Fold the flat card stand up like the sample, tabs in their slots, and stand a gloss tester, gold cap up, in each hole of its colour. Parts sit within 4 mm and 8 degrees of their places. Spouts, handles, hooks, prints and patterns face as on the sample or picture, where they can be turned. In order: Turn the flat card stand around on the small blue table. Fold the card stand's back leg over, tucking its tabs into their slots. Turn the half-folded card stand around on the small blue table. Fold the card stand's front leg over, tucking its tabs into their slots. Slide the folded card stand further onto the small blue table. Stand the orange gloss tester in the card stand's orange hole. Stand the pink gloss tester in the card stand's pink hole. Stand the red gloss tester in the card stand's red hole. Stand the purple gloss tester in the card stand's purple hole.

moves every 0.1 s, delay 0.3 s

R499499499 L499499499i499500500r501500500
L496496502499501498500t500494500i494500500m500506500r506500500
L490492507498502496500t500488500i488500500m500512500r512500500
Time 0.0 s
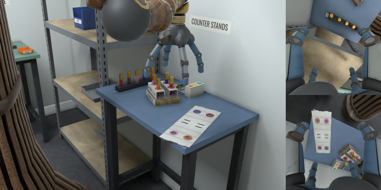C524 R532589506500600500477500597196t500390679i609500679m500609679r391500679e491525410 L485573635500600500523500403196t500610679i610500679m500390679r390500679e383512650

L481487515497503492500t500489500i489500500m500511500r511500500
L472481523495504488500t500492500i489500500m500511500r511500500
L465477526494505486500t500494500i489500500m500511500r511500500
L461476525494506486500t500495500i489500500m500511500r511500500
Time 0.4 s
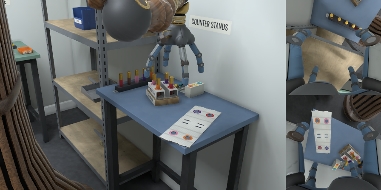C524 R533589506500600500477500597196t500390679i609500679m500609679r391500679e491524410 L483571637504600498521497402181t500600679i600500679m500400679r400500679e379512650

L460476523494506486500t500494500i489500500m500511500r511500500
L459476520494505486500t500493500i489500500m500511500r511500500e450504468
L456476517494505486500t500492500i489500500m500511500r511500500e459514459
L454476512494505487500t500491500i489500500m500511500r511500500e463512459
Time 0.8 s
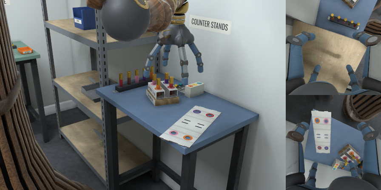C524 R532588506500600500477500597196t500390679i609500679m500609679r391500679e491525410 L468561648524596488511485402159t500592679i587500679m500413679r414500679e353511643

L452477507495505488500t500491500i488500500m500511500r512500500
L451479502496505489500t500491500i488500500m500512500r512500500
L450480496497504490500t500491500i488500500m500512500r512500500
L499499498500500500500t500491500i488500500m500512500r512500500
